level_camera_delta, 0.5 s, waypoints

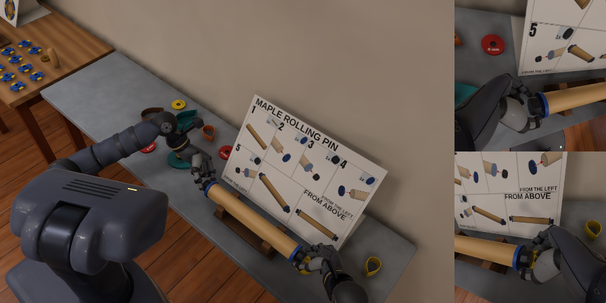R 202 935 432, -60 70 39, 67 17 73, 29, tips 15 17 125, 15 77 125, 6 43 74, -10 41 63, -21 39 57. L -59 938 668, 24 57 -79, -54 -60 -60, 29, tips 15 -17 124, 15 -77 126, 7 -44 73, -10 -40 65, -22 -40 58. Base. Camera 1795, 0 76 65, 100 0 0

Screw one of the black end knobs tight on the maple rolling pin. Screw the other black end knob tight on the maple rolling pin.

R498499498534499471501t500499500i500500500m500500500r500499503l500500502 L502501500466500531501t500500500i500500500m500500500r500500501l501501502 B500500500
